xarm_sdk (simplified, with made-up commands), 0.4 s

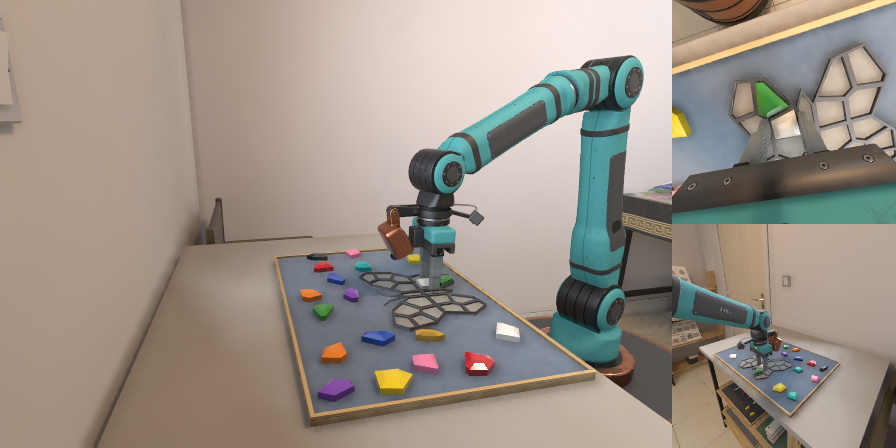R 659 106 29, 0 0 -100, 14 99 0, 39. Camera 1084 787 355, -30 -92 -26, -95 31 0
arm.set_servo_cartesian([658.9, 106.1, 28.7, 179.9, 0.2, 172.2])
arm.set_gripper_position(300)

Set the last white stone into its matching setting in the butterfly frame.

arm.set_servo_cartesian([659.0, 107.9, 48.6, 180.0, 0.0, 171.7])
